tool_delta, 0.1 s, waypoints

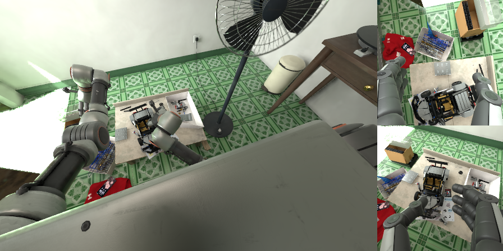R -181 578 383, -47 68 57, 73 -7 68, 45, tips 0 -32 145, 23 30 146, 0 30 146, -23 30 146. L -570 591 451, -41 91 -11, -11 8 99, 126, tips 0 73 145, 23 -71 147, 0 -71 147, -23 -71 147. Base. Camera 963, 0 87 49, 100 0 0

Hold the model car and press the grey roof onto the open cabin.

R485499514500500500501t500499500i500500500m500500500r500500500 L491502519499500501501t500500500i500499501m500499501r500499501 B500500500
